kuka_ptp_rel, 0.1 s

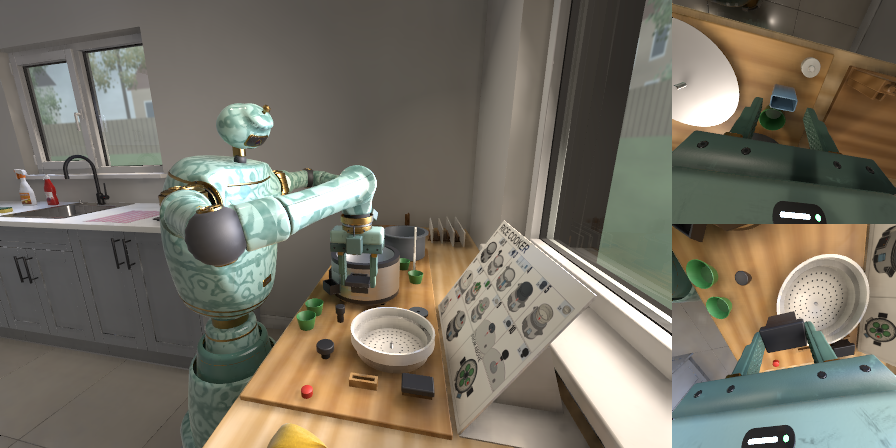R joints 101 47 -81 105 -129 121 -73, 503 -220 171, 1 2 -100, 100 0 1, 55. L joints 113 90 -107 118 120 -104 60, 387 445 98, 0 0 -100, 1 100 0, 58. Torso joints 252. Base. Camera 615 -840 457, -24 94 -24, 97 24 -3

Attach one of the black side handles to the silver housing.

R: PTP_REL {A1 0.17, A2 -3.83, A3 1.14, A4 0.22, A5 -1.17, A6 2.19, A7 2.57}
R: GRIP(40.0)
L: PTP_REL {A1 0.07, A2 0.05, A3 0.06, A4 0.10, A5 0.08, A6 -0.14, A7 0.12}
